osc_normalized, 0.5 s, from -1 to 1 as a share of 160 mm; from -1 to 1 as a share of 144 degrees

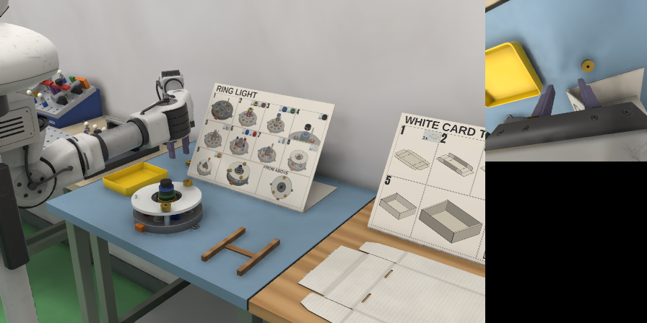R 848 193 64, -3 -8 -100, 100 -10 -2, 45. Base. Camera -219 -927 668, 72 58 -38, 62 -78 -2

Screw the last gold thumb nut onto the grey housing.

[0.263, 0.044, -0.176, -0.001, 0.000, 0.085, 0.18, 0.000, 0.000, 0.000]
